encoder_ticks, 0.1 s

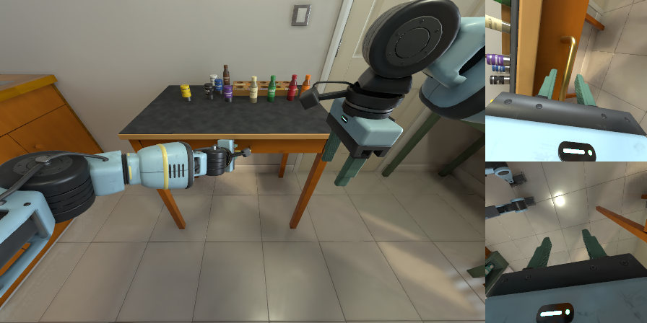R joints 143 43 -87 109 109 -101 -21, 472 -187 961, -1 0 -100, 100 -1 -1, 60. L joints 119 17 -107 74 22 -39 4, 759 35 774, 84 -25 -49, -50 0 -87, 36. Torso joints 284. Base. Head 0 42. Camera 235 0 1191, 74 0 -67, 0 -100 0
3677,2532,1063,3283,3285,903,1808,60,3401,2236,831,2893,2298,1600,2090,36,284,0,0,2048,2050,2526

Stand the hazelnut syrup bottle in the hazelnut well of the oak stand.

3679,2542,1066,3288,3280,915,1855,60,3415,2278,839,2985,2290,1551,2099,39,284,0,0,2048,2050,2526
